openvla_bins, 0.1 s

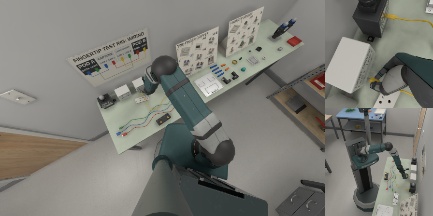R -173 -136 967, -78 8 62, 62 -7 78, 1, tips 17 36 124, 16 59 125, 7 45 63. Base. Camera 894, 0 -36 -93

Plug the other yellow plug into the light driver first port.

127 126 129 128 128 128 0 128 128 128 128 128 128 128 128 128 128 128 128
